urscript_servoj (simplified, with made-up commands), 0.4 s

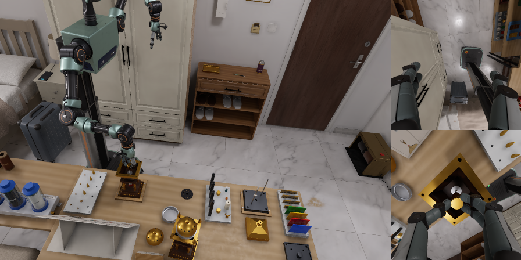R joints 11 41 85 40 -97 -156, 460 -485 239, 0 -1 -100, -89 46 0, 16, tips 0 -17 145, 12 16 147, -12 17 146. L joints 14 125 138 -55 76 -51, 315 326 581, 0 0 -100, 0 -100 0, 126, tips 0 75 145, 12 -74 147, -12 -74 147. Torso joints 943. Base. Camera 938 -1327 1377, -12 73 -67, 97 24 9
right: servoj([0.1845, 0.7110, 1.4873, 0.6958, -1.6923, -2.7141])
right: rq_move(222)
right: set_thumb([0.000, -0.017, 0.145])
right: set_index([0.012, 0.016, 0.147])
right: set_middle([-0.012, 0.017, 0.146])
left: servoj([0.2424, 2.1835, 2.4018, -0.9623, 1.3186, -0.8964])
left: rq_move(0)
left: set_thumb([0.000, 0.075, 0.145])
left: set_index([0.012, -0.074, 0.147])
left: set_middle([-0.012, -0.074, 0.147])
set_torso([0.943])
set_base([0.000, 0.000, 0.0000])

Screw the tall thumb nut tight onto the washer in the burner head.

right: servoj([0.1791, 0.6941, 1.4491, 0.6765, -1.6555, -2.7360])
right: rq_move(252)
right: set_thumb([0.000, -0.008, 0.142])
right: set_index([0.012, 0.008, 0.144])
right: set_middle([-0.012, 0.011, 0.145])
left: servoj([0.2428, 2.1810, 2.4017, -0.9639, 1.3203, -0.8957])
